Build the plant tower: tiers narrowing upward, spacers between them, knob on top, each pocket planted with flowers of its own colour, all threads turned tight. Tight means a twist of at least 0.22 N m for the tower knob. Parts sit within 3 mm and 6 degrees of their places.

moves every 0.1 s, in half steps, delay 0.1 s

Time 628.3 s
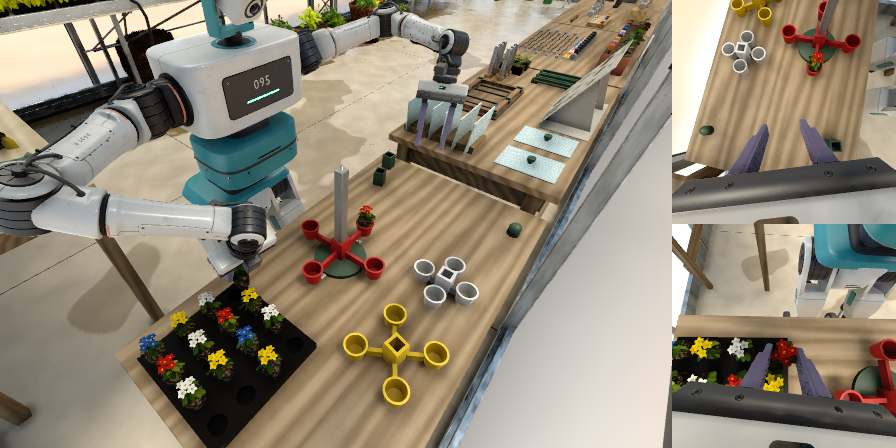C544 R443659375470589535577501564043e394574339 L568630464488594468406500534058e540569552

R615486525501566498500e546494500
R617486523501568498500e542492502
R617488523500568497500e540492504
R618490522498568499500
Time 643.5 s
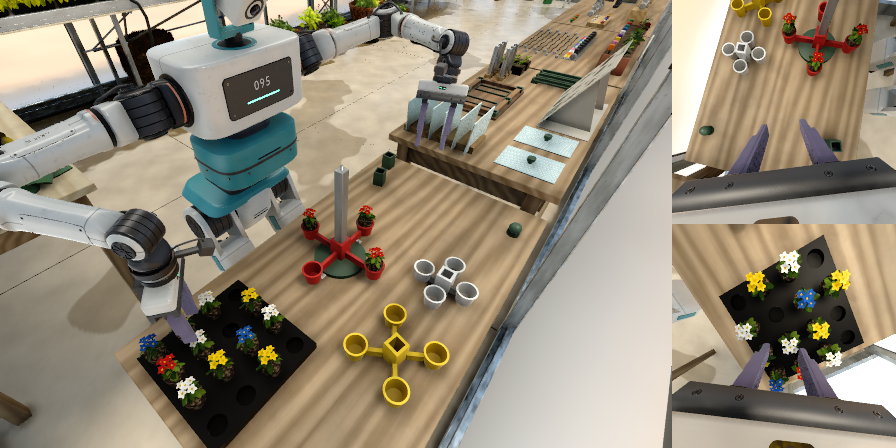C544 R424657335501600501522501403053e352581354 L568630464488594468406500534058e540569552

R465504441497516500500
R479502463499510502500
R491500483
hold
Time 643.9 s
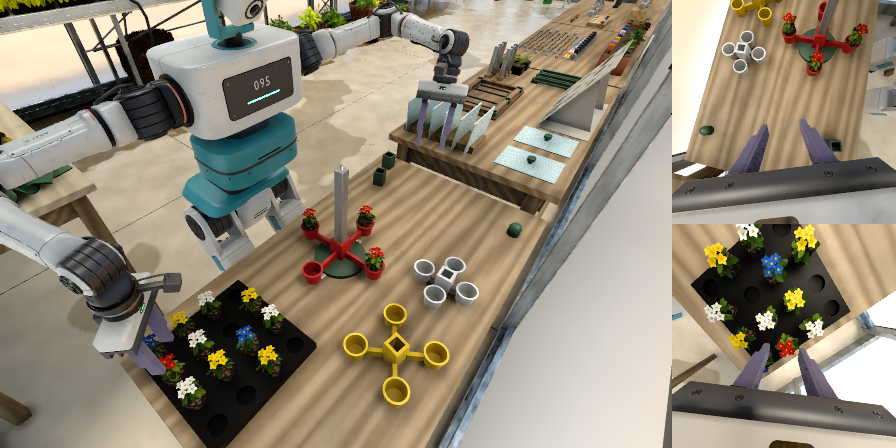C544 R416658321500600501509501400053e350582356 L568630464488594468406500534058e540569552

hold
hold
hold
R500508500
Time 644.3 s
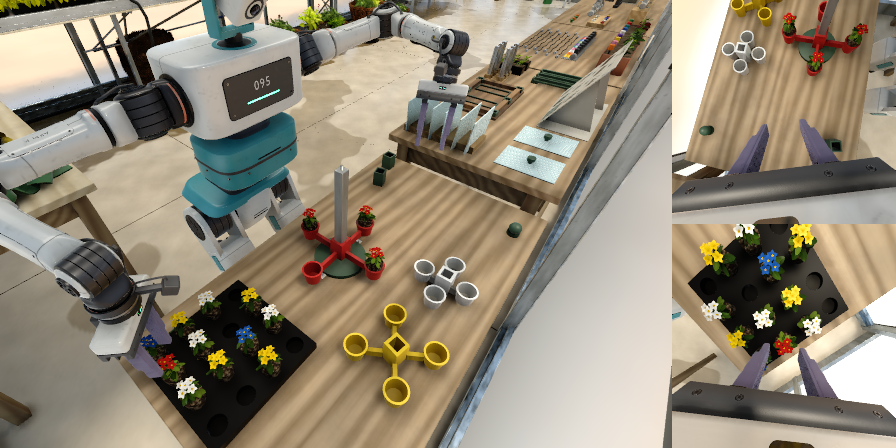C544 R416658321500600500509500400053e350582356 L568630464488594468406500534058e540569552

R500520500
R500538500500502500500
R500552500
R500558500
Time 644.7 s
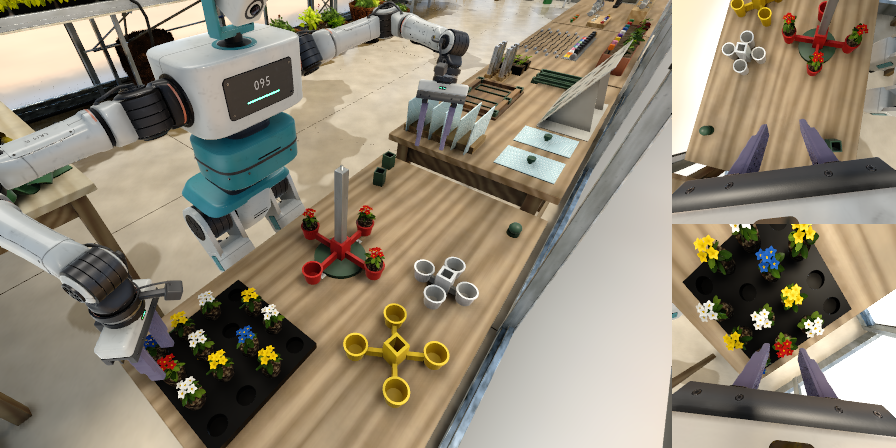C544 R416663321500600500509500400053e351582356 L568630464488594468406500534058e540569552

R503556500
R502544501
R500526500
R500512500
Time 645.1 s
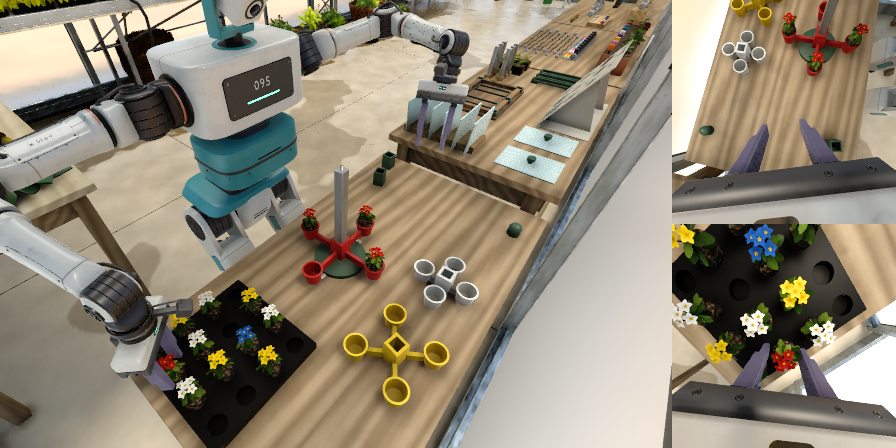C544 R416675321500600500508500400053e353582353 L568630464488594468406500534058e540569552

hold
hold
R500498500498500499497
R500498500498500499496
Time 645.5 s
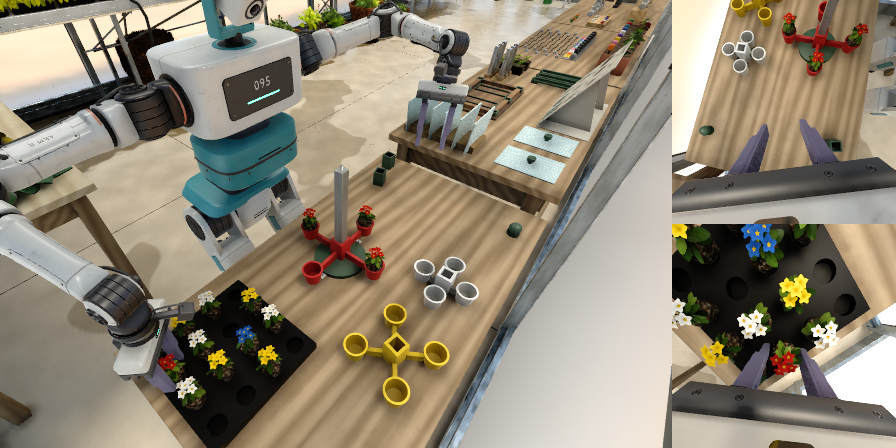C544 R416676321500600500508500400053e354582353 L568630464488594468406500534058e540569552

R500500500500500500500
hold
R500500500500500500497
hold
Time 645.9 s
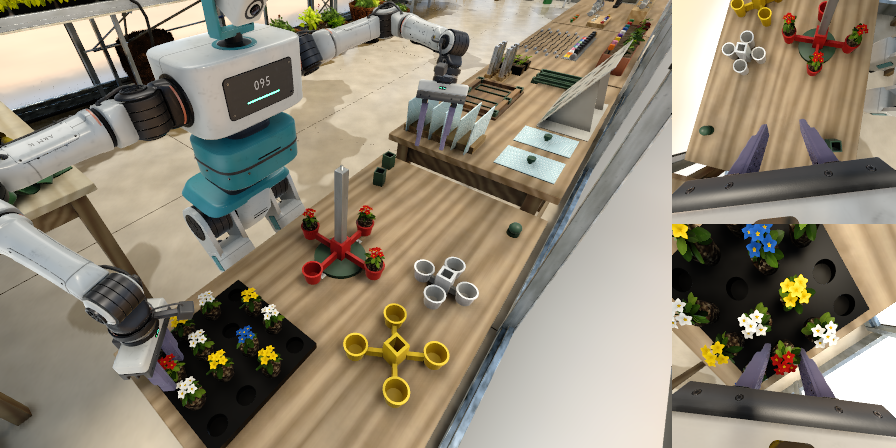C544 R416676321500600500508500400049e353582353 L568630464488594468406500534058e540569552

R500500500500500500497
hold
R500500500500500500497
hold
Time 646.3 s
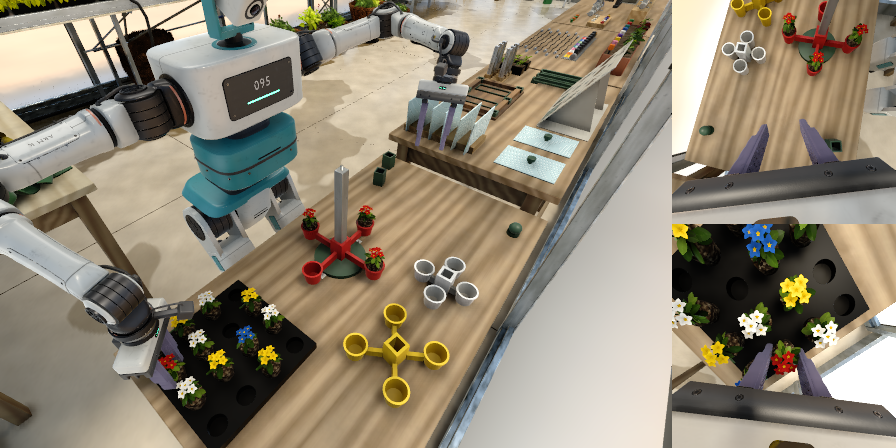C544 R416676321500600500508500400042e353582354 L568630464488594468406500534058e540569552

hold
R500500500500500500496
R500500500500500500509
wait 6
R500488500
R500470500
R502448501
R509428502502504501500
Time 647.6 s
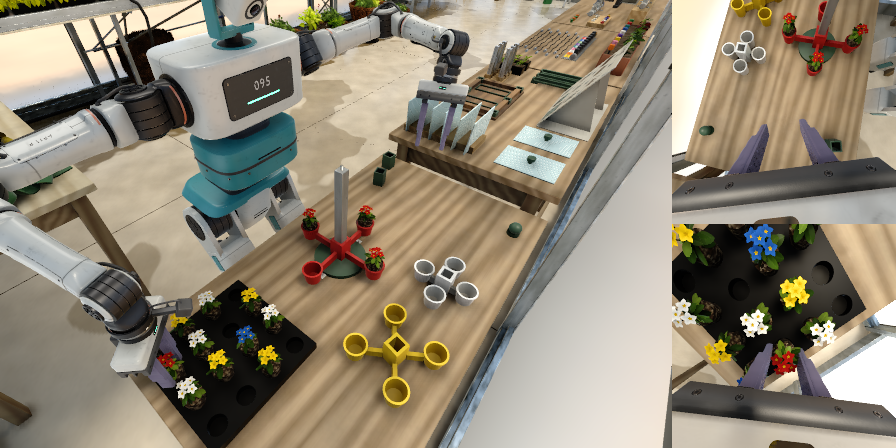C544 R416673321500600499508499400042e352582354 L568630464488594468406500534058e540569552

R526420505502514501500
R545422508500524500500
R563424511500534500500
R573428514502540501500e554472467
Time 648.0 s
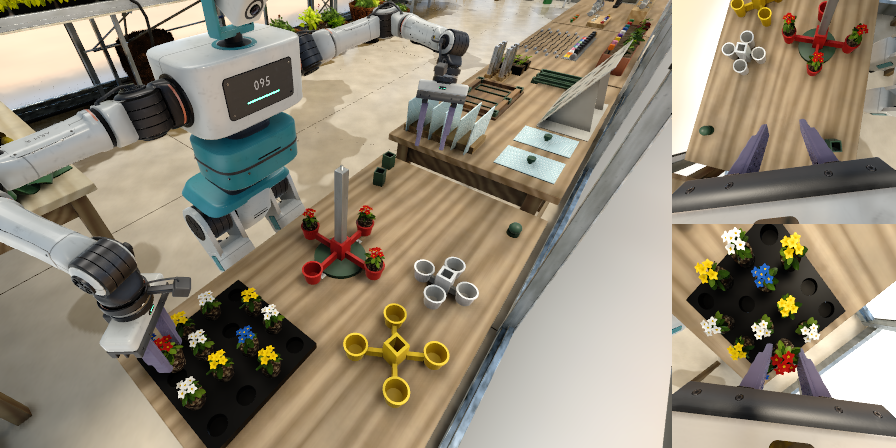C544 R422656322501600500498500400042e353581353 L568630464488594468406500534058e540569552

R577438522502546501500e559466467
R576454532500550500500e555468472
R572480551498556499500
R567502571500562500500
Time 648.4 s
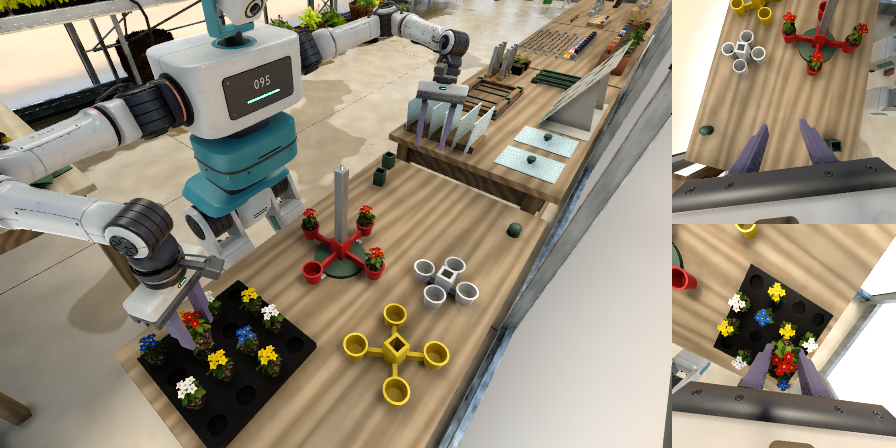C544 R436644326500600500469500405042e366574346 L568630464488594468406500534058e540569552

R565516579501566498500
R564520584501568498500
R564522584501568498500
R565522585501568498500e578484485
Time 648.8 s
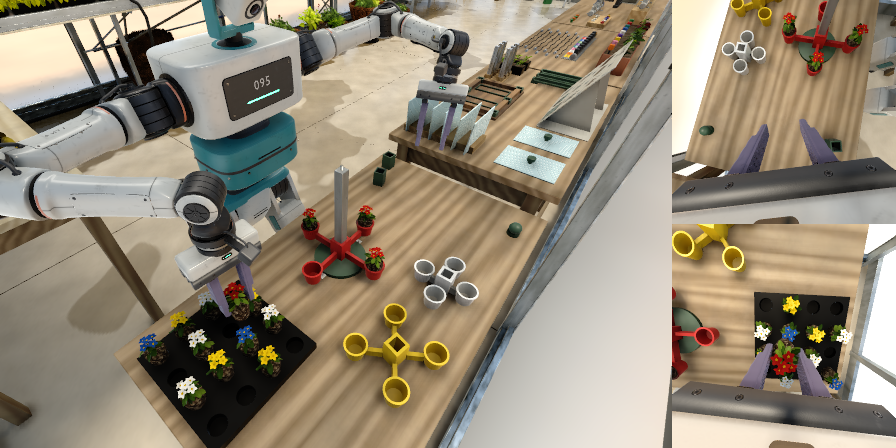C544 R453645344499600499424499435042e378571342 L568630464488594468406500534058e540569552

R565522585501568498500e587480490
R564520584500568500500
R564520584501568498500
R564520584501568498500
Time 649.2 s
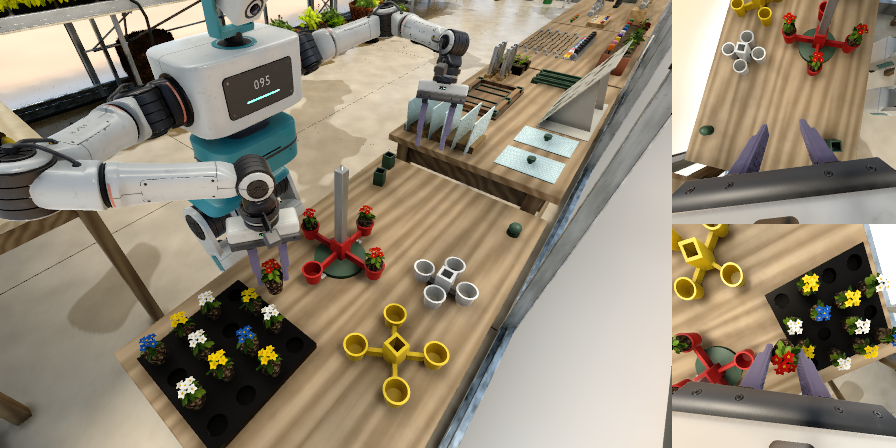C544 R467650363499600499402499481042e398568339 L568630464488594468406500534058e540568552

R562520580501566498500
R557518573501562498500e589498519
R542514556501546498500
R526508535500528500500
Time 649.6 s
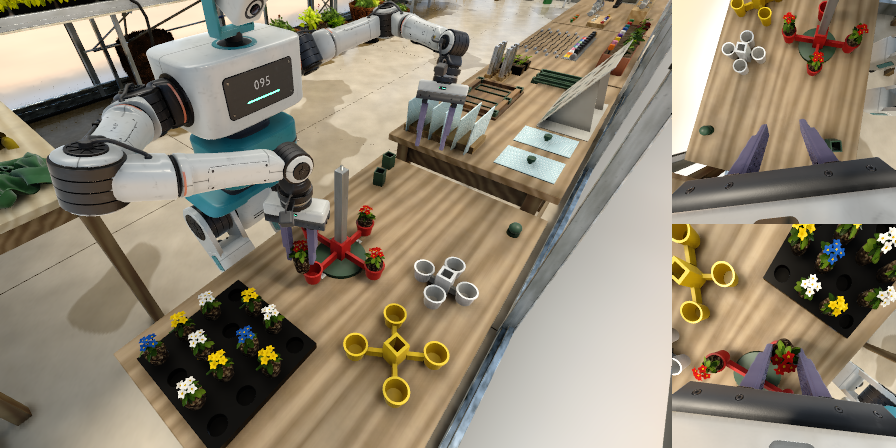C544 R481654381500600500405500530042e420567342 L568630464488594468406500534058e540569552

R513504516501514498500
R505500504
hold
hold
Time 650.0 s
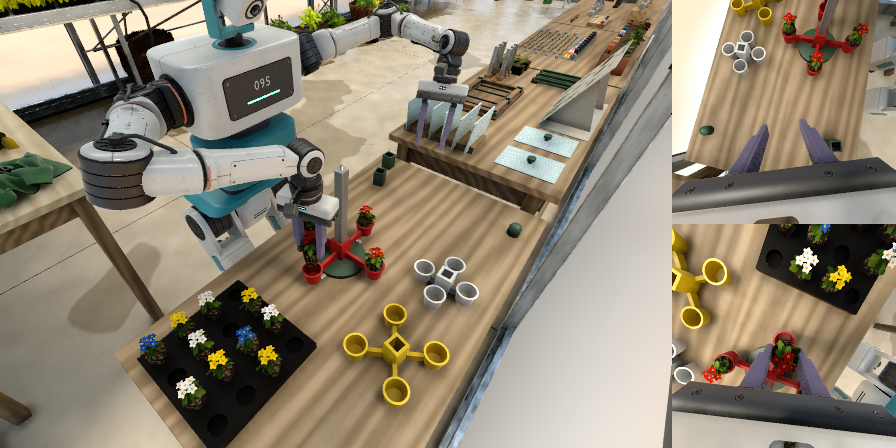C544 R485655386500600500409500542042e425568344 L568630464488594468406500534058e540569552

R498512499
R498526499
R501544498
R501556498
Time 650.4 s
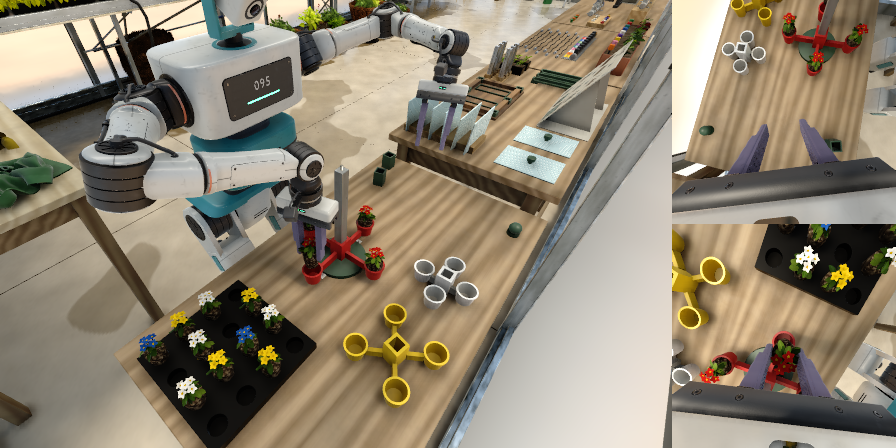C544 R484658386500600500409500542042e425569344 L568630464488594468406500534058e540569552

R500552500
R500540500
R500524500
R500514500497500500511
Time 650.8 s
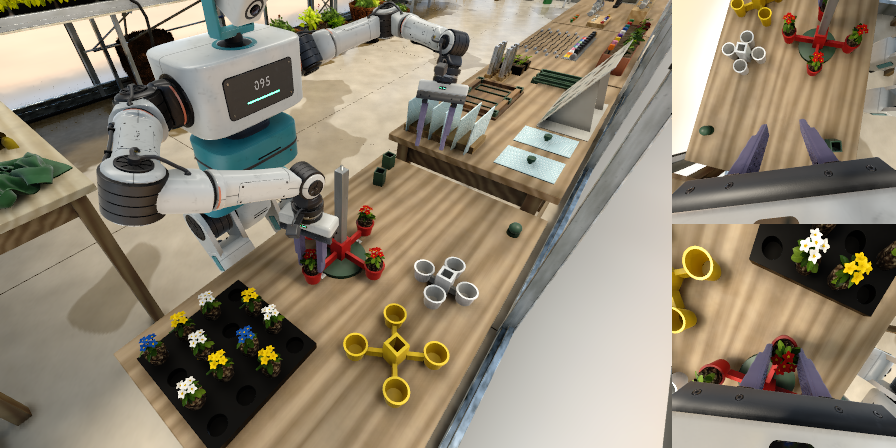C544 R484669385500600500409500542042e427575344 L568630464488594468406500534058e540569552

hold
R500502500500500500500
hold
hold
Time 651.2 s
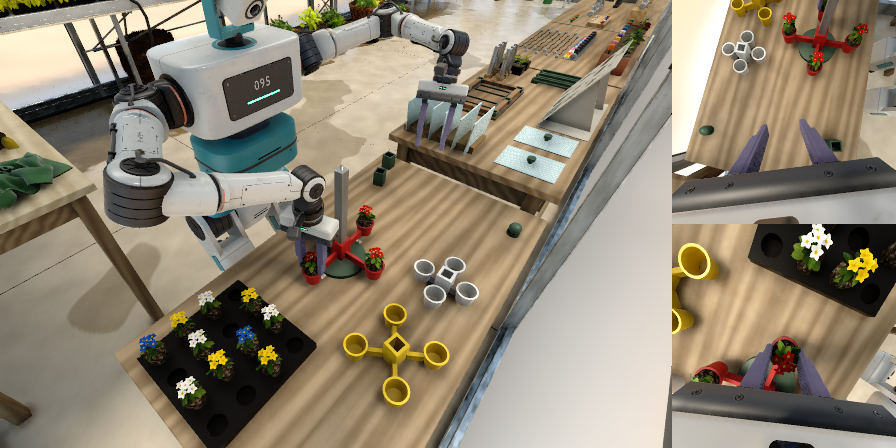C544 R485671385500600499409500542042e428576344 L568630464488594468406500534058e540569552

hold
hold
hold
R500488500 L493506505497510500496
R500474500 L487516513496522502500
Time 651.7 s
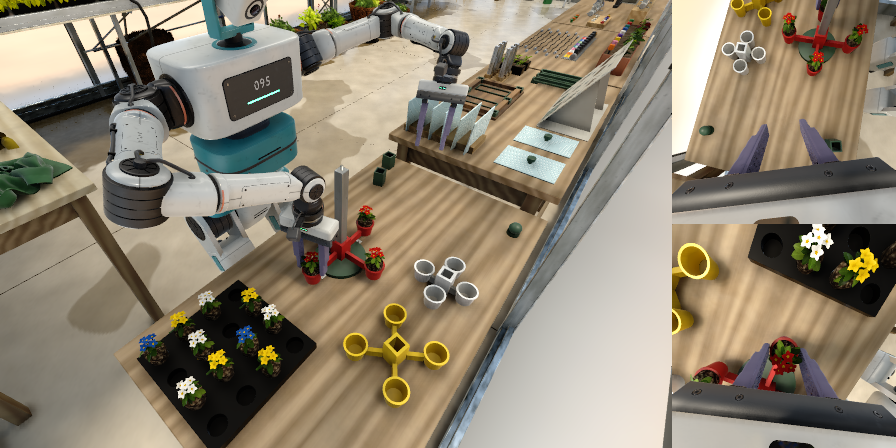C544 R485671385500600500409500542053e428576344 L568630464488594468406500534058e540569552

R500454500e494470501 L477528523491538505500
R498438499 L468540531488552509500
R493434489 L463546537487562510500
R485444473 L461546540487566513500
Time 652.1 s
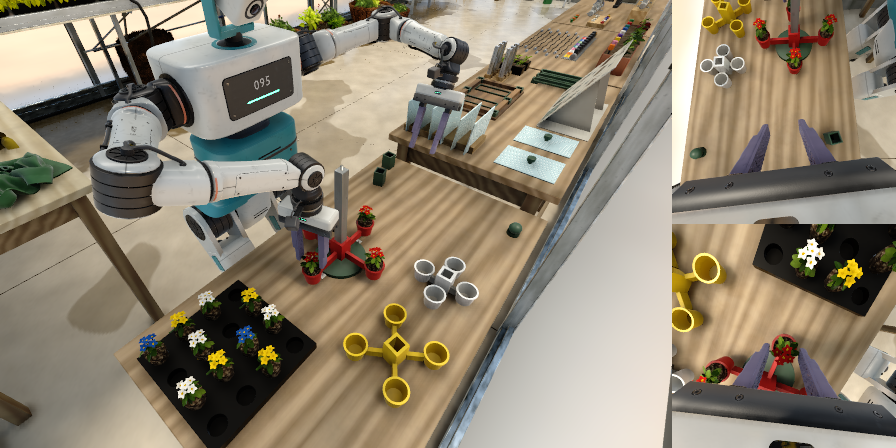C544 R485661385500600499409501542053e426570344 L563636469476591467419500559054e539572554

R474460449 L459546542489566514500
R463476430 L461548543492568514500
R456486420 L461548546493568515500
R453492414 L462548549495568516500e525502459
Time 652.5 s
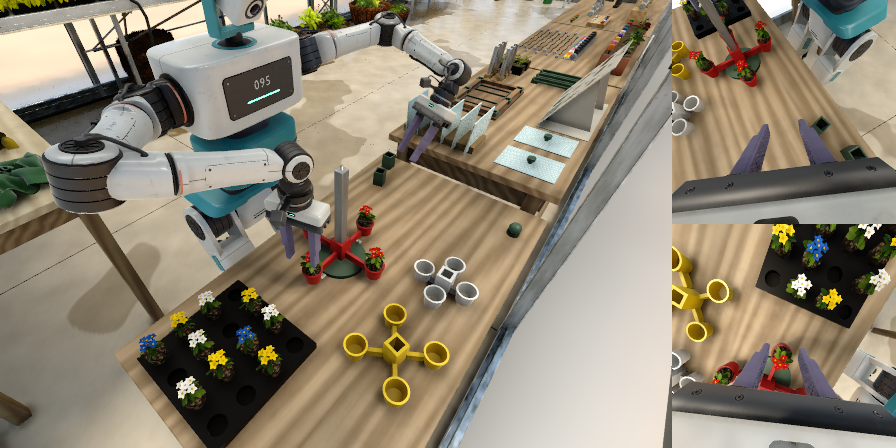C544 R479652375500600500409500542053e414567341 L554646478452585478458500591054e541575551

R453492412 L463546550498568516500e528498448
R453492412 L466546550499566517500e528506445
R454492413 L470544548502564517500
R456490414 L474542546504560514500
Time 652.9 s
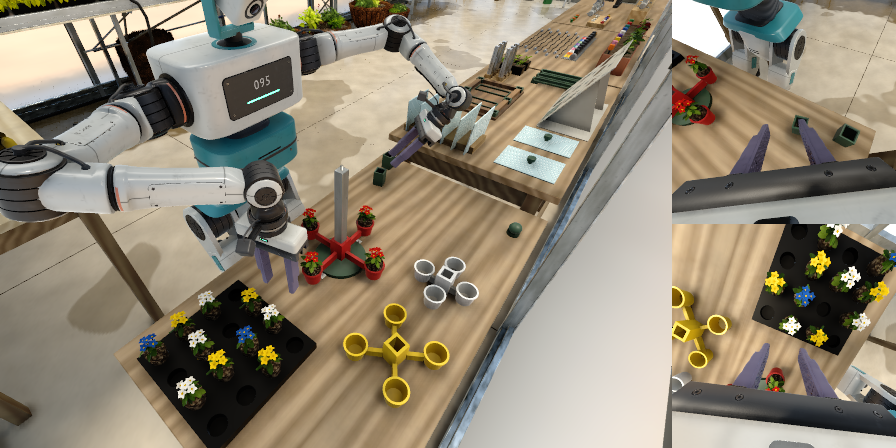C544 R468650355500600500409500542053e396569339 L546657489436577506509500600054e547576541

R456492417 L481530534503544510500e512524472
R460492425e459504506 L488518521502526507500
R471494446e475496506 L494508511502512501500
R483496466e488498503 L499502502500504500500
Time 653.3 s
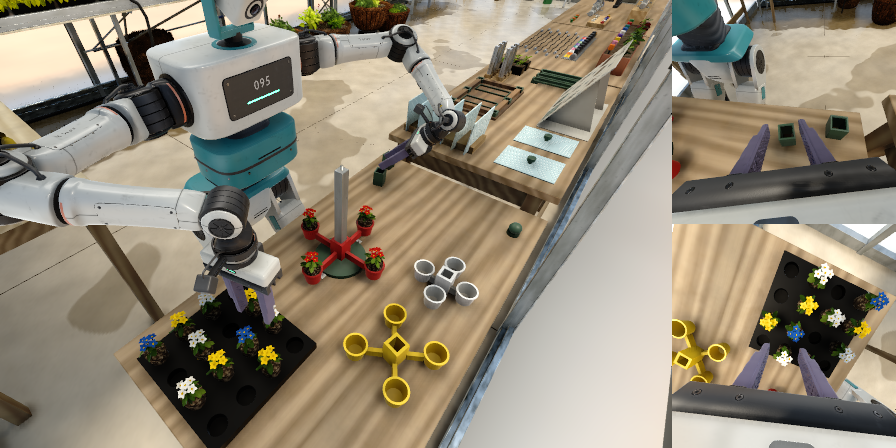C544 R459648337500600500409500542053e384570340 L541664497436571530542500591054e550580533

R492498484
R498500496
hold
hold
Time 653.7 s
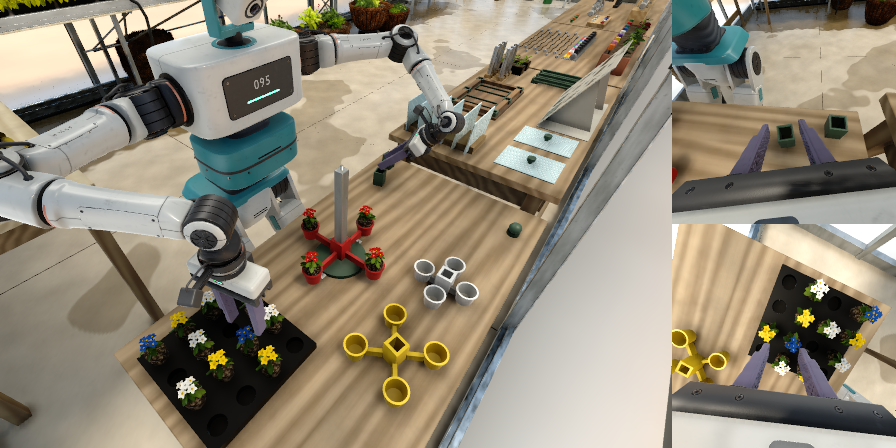C544 R456648333500600500409500542053e382570341 L541664497436570531544500590054e550580533

hold
hold
L497508500
L496518502
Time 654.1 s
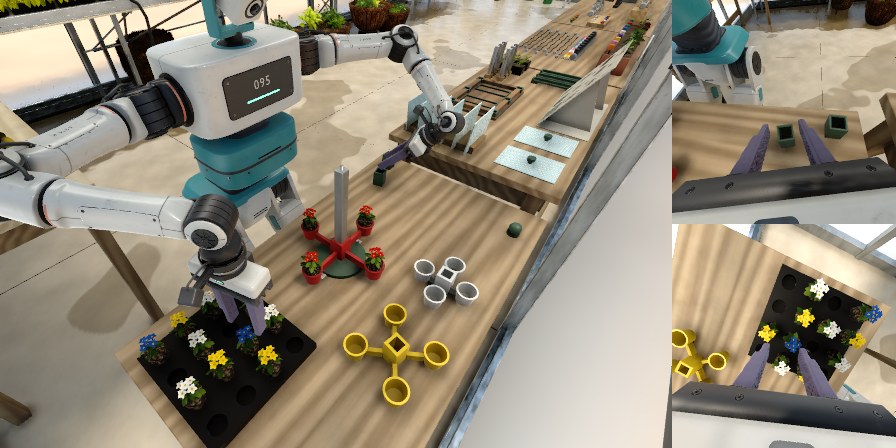C544 R457648333500600500409500542053e382570341 L541664497436571531544500590054e550580533

L492532504
L488542506501498498500
L487548507
L487546507
